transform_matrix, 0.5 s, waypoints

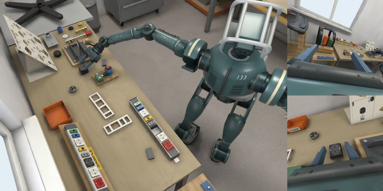R 303 -857 820, 77 -34 -54, -41 -91 0, 60. L 352 438 1037, 71 -70 -7, -69 -71 15, 110. Base. Camera 992 108 1893, -51 -36 -78, -56 83 -2
right matrix: 0.491 -0.408 0.770 0.303 -0.221 -0.913 -0.343 -0.857 0.843 -0.002 -0.538 0.820; gripper: 0.060
left matrix: 0.156 -0.687 0.709 0.352 0.060 -0.710 -0.701 0.438 0.986 0.152 -0.070 1.037; gripper: 0.110
base: 0.000 0.000 0.000

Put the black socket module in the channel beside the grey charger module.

right matrix: 0.493 -0.404 0.771 0.307 -0.219 -0.915 -0.340 -0.856 0.842 -0.001 -0.539 0.814
left matrix: 0.156 -0.687 0.710 0.351 0.060 -0.710 -0.701 0.438 0.986 0.152 -0.069 1.037
